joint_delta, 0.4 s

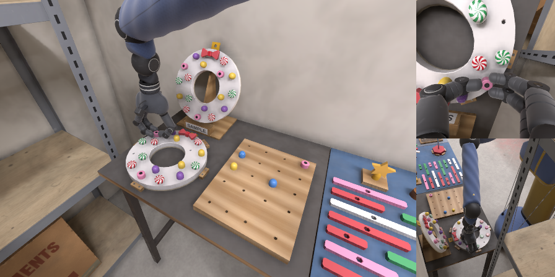R joints 90 -9 -111 65 -67 9 70, 798 280 827, 0 6 -100, -9 99 6, 11, tips 0 -18 158, 15 15 159, -15 16 160. Torso joints 730. Base. Camera 366 -138 1263, 70 34 -62, 43 -90 -1

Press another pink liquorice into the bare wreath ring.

R489495494485505499492489t500517490i500487493m500484492 T499 B500500500
